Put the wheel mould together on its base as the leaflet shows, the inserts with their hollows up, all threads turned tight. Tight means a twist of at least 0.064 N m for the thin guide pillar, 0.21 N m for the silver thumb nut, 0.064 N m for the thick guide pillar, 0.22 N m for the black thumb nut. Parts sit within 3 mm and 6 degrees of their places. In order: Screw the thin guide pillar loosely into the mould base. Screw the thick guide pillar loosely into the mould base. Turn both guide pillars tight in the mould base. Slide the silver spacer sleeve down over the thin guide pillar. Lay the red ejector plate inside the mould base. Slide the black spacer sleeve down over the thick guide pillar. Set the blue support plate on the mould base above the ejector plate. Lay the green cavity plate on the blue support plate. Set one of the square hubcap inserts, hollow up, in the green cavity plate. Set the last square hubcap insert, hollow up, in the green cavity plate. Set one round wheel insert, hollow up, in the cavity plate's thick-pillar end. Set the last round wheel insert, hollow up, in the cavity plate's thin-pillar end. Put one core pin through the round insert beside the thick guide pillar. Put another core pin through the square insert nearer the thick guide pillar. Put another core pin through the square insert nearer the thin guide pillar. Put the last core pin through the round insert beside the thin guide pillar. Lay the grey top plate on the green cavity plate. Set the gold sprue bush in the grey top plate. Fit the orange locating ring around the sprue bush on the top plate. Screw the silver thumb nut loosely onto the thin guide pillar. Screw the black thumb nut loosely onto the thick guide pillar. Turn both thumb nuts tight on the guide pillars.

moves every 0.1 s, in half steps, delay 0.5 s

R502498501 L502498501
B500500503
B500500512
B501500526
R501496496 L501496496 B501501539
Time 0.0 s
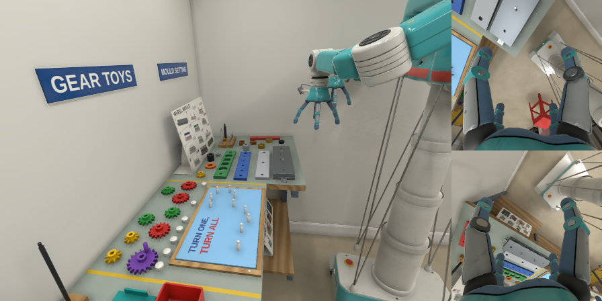C522 R628560534499600500468500405126t500427623i572500623m500572623r428500623e690532563 L580560457500600500531500595126t500573623i573500623m500427623r427500623e583506384

B501502549
L499498498 B501503557
R498498499 B501504565
R498498499 B502506571
L501498498 B502508574
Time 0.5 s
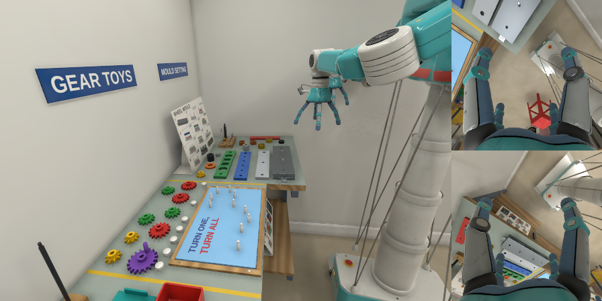C522 R624560532499600500473500404126t500427623i572500623m500572623r428500623e686532564 L580560452500600500527500596126t500573623i573500623m500427623r427500623e585506381

B502510574
B502513572
L502498501 B502515569
B502518564
B503520560
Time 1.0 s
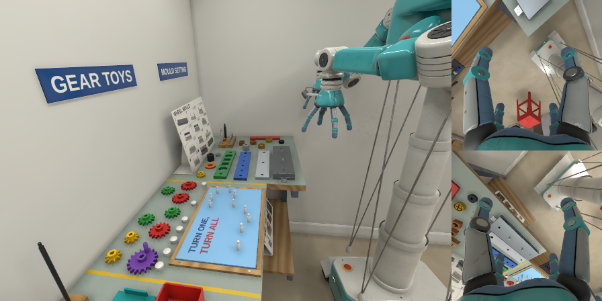C522 R602559516499600500499500400126t500427623i572500623m500572623r428500623e652532562 L581560427500600500501500600126t500573623i573500623m500427623r427500623e606506359

B504522553
B504523541
B504525528
B504526518
L501496502 B505527506
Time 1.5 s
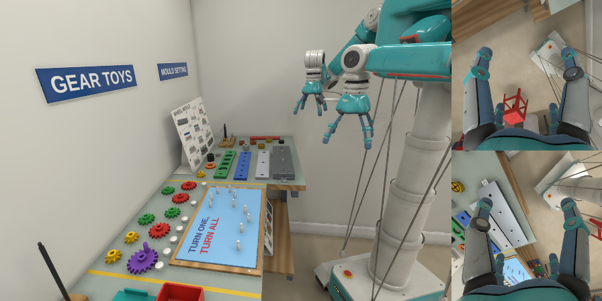C522 R587560498500600500522500402126t500427623i572500623m500572623r428500623e627532556 L587560407500600500477500597126t500573623i573500623m500427623r427500623e625506347

R504498501 B510528495
R503498503 B521528485
L498500499 B533527468
R492500498 B543525455
R494500500 B553524444
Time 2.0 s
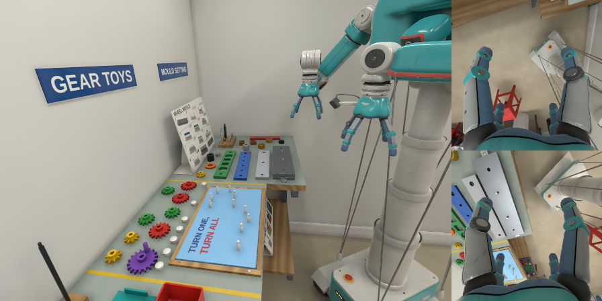C522 R580560486500600500535500406126t500427623i572500623m500572623r428500623e609532547 L591560396500600500465500594126t500573623i573500623m500427623r427500623e639506341

L498498501 B560521437
B564519434
R500498500 B566517433
L499498502 B566514434
B563512436
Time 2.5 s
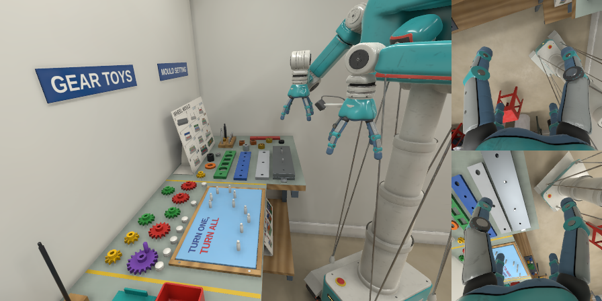C522 R567559483499600500533500406126t500427623i572500623m500572623r428500623e598532543 L576560392500600500466500594126t500573623i573500623m500427623r427500623e627506337

B557510440
B550508446
R506496502 B539507453
B527506459
B515505467
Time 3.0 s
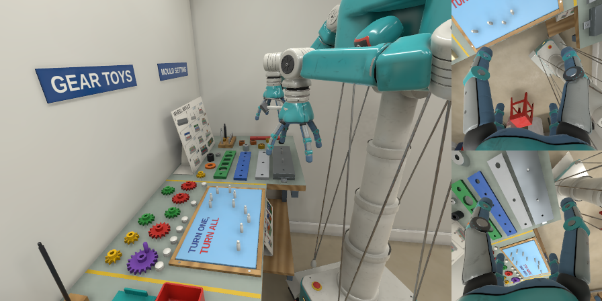C522 R539560486500600500519500402126t500427623i572500623m500572623r428500623e579532541 L535560395501600500480500598126t500573623i573500623m500427623r427500623e574506333

R506496502
L506496500
hold
hold
hold
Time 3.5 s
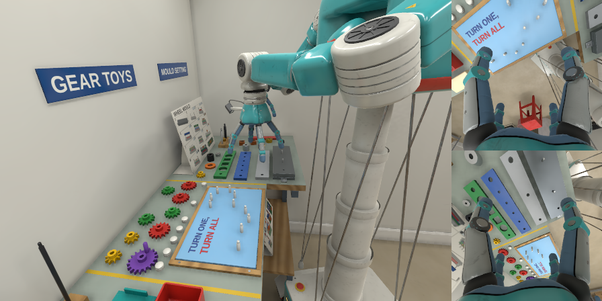C522 R529560491500600500509500400126t500427623i572500623m500572623r428500623e574532542 L516560401501600500491500600126t500573623i573500623m500427623r427500623e548506335

hold
hold
hold
hold
R488500519500502500500t500503500i497500500m500497500r503500500e496484520 L508486479500496500500 B500500500
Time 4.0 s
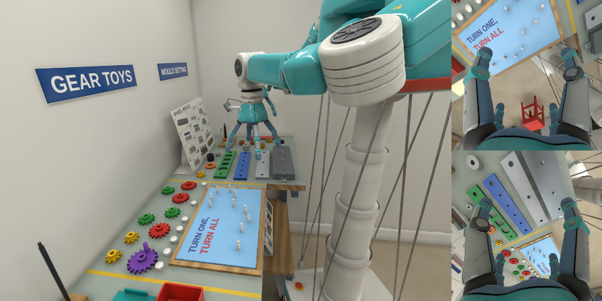C522 R529560492500600500508500400126t500427623i572500623m500572623r428500623e574532542 L515560401501600500492500600126t500573623i573500623m500427623r427500623e546506335

R476500541500504500500t500512500i489500500m500489500r511500500e492464541 L519472456500490500500
R463502562500506500500i488500500m500488500r511500500e489442561 L530460434500484500500
R453504576500508500500t500510499i490500499m500490499r510500499e486424569 L534452418500480500500
R447504585500510500500t500506499i490500499m500490499r510500499e486418565 L537446409500478500500
R445502588500510500500t500505500i489500500m500489500r511500500e494438544 L537446407500478500500
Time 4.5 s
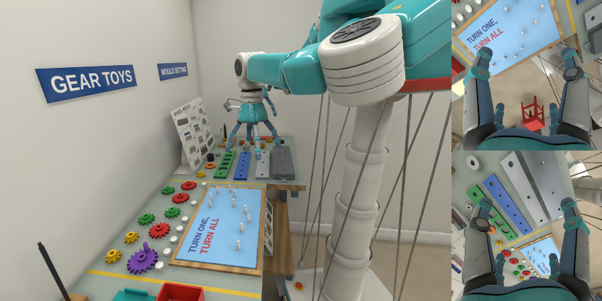C522 R528560493500600500507500400126t500428623i572500623m500572623r428500623e574531544 L516559400501600500491500600126t500573623i573500623m500427623r427500623e547506334

R445502588500508500500t500505500i488500500m500488500r512500500 L537446407500478500500
R445504588500508500500t500506500i488500500m500488500r512500500 L540444405498478499500
R445504588500510500500t500507500i488500500m500488500r512500500 L539444407498480499500
R445504588500510500500t500508500i488500500m500488500r512500500 L537444407500480500500
R445502588502508501500t500509500i488500500m500488500r512500500 L537446407501478498500
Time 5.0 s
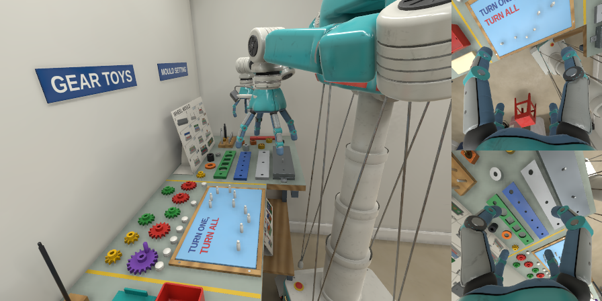C522 R517561511500600500501500400099t500443623i555500623m500555623r444500623e571516557 L523548381500600501475499597126t500573623i573500623m500427623r427500623e554502317

R446502586502508501500t500509500i488500500m500488500r512500500 L537446409501478498500
R446504586501510502500t500512500i488500500m500488500r512500500 L537446409500478500500
R446504586501510502500t500512500i488500500m500488500r512500500 L535446408500478500500
R449504583502508501500t500512500i489500500m500489500r511500500e457494475 L536448411498480499500
R453504576500508500500t500512500i494500500m500494500r506500500e453492470 L533450416498482499500
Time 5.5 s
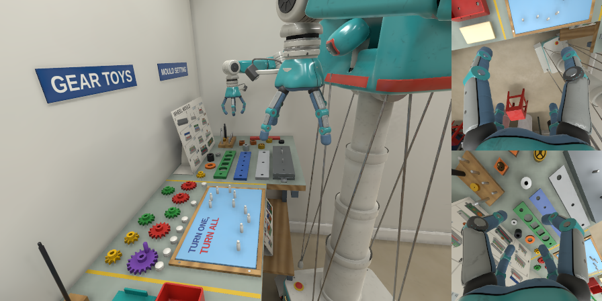C522 R500563537501600500492500400068t500454623i536500623m500536623r464500623e568508561 L534532353500600500454500589126t500573623i573500623m500427623r427500623e575487293

R464502558500506500500t500512500i496500500m500496500r505500500 L525460434500486500500
R475500543502504501500t500503499i494500498m500494498r506500498 L517472455500490500500
R490500522t500509496i482500492m500482492r518500492 L510484478500494500500
Rt500501500i498500499m500498499r502500499
Rt500508497i492500496m500492496r508500496 L502498499
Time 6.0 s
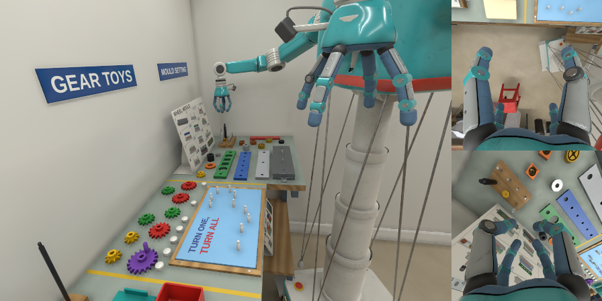C522 R486564558500600500484500401037t500471623i521500624m500521624r479500623e560505558 L543520330500600500439500579126t500573623i573500623m500427623r427500623e595470283

Rt500499502i509500504m500509504r491500504
Rt500500501i501500501m500501501r499500501
Rt500498502i508500503m500508503r492500503
hold
R502496501 L502496499
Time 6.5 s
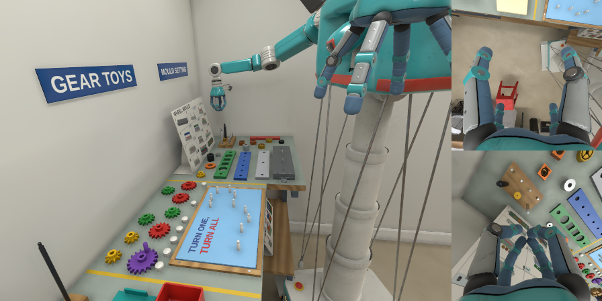C522 R482565565500600500482500402016t500481622i511500620m500511620r489500620e553503553 L546515322500600500434500575126t500573623i573500623m500427623r427500623e607456283

hold
hold
R500496500
hold
R500502500 L502502501
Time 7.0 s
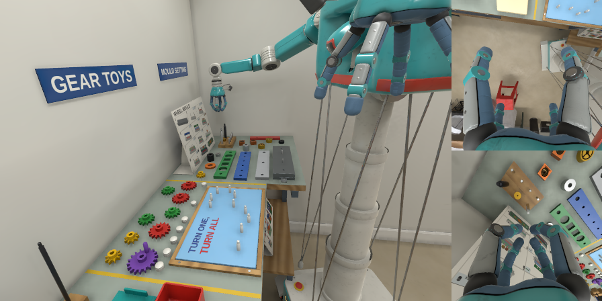C522 R482565565500600500482500402022t500482623i517500623m500517623r483500623e553503553 L546515322500600500434500575126t500573623i573500623m500427623r427500623e607456283

R502514501e502524499 L502514501e498524499
R502530499e502544499 L502532501e499546498
R502546499e501554496 L502544501e499556498
R500550500e500552494 L500548500e499554498
R502550501e500552494 L502550501e498552499
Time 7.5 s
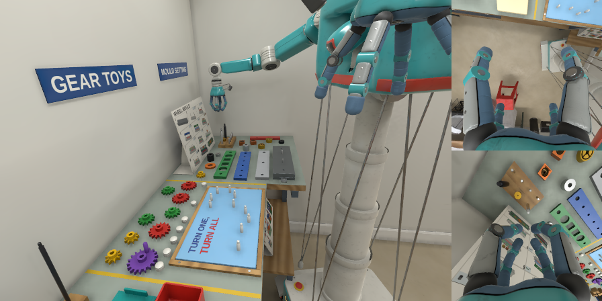C522 R482565566500600500482500402023t500481623i518500623m500518623r482500623e553503553 L546516322500600500434500575126t500573623i573500623m500427623r427500623e607456283

R502542501e501548498 L502544501e498548499
R502536501e502546501 L502536501e498546499
R500524500e501540502 L502524501e500540500
R500510500e501524498 L502510501
Re502504499
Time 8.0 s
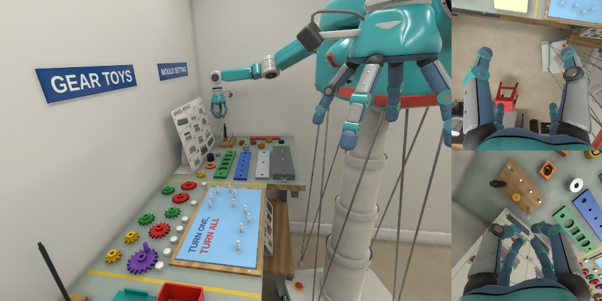C522 R482576565500600500482500402023t500481623i518500623m500518623r482500623e553513552 L546526322500600500434500575126t500573623i573500623m500427623r427500623e607467283

hold
hold
hold
R506514495499500502500
R510530495499500504500
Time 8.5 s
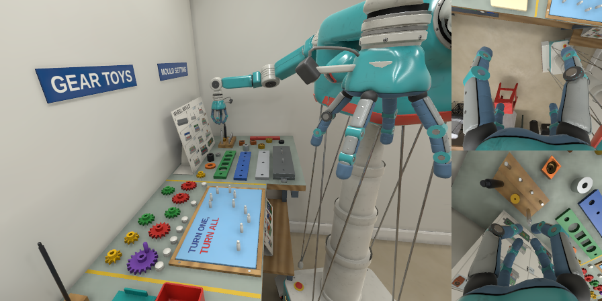C522 R482583565500600500482500402023t500481623i518500623m500518623r482500623e553523552 L546534322500600500434500575126t500573623i573500623m500427623r427500623e607477283

R509538496
R503536497
R501538498 L501498498
R500536500
R502532501
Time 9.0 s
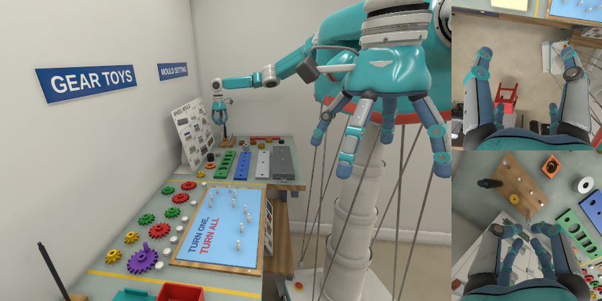C522 R483586565499600500482500402023t500481623i518500623m500518623r482500623e554525552 L546534322500600500434500575126t500573623i573500623m500427623r427500623e607477283

R502526501
R500514500 L502498501
hold
hold
hold
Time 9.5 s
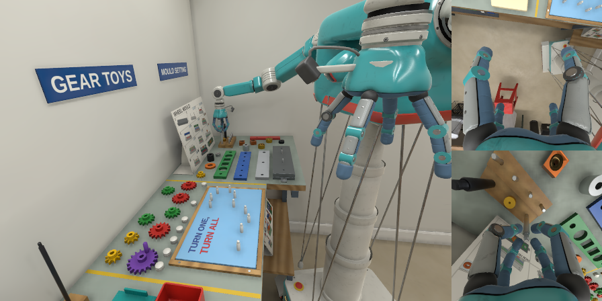C522 R483597565499600500482499402023t500481623i518500623m500518623r482500623e553528548 L546534322500600500434500575126t500573623i573500623m500427623r427500623e607477283

R502498501500502500500t500505500i496500500m500496500r504500500
hold
Rt500505500i496500500m500496500r504500500
Rt500505500i495500500m500495500r505500500
Rt500505500
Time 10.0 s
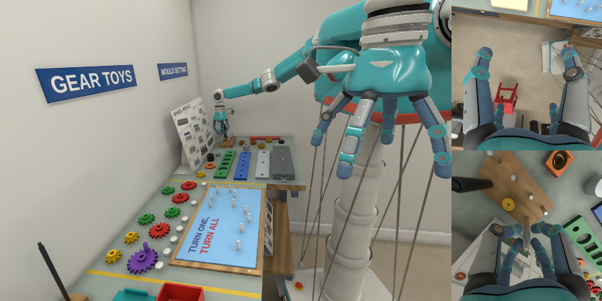C522 R483599564499600500482499402023t500481623i518500623m500518623r482500623e552529547 L546534322500600500434500575126t500573623i573500623m500427623r427500623e607477283

Rt500505500i495500500m500495500r505500500
Rt500499500i495500500m500499500r505500500
Rt500501499i498500499m500498499r501500499
Rt500512494i485500491m500484491r515500491
Rt500521486i473500479m500471479r528500479
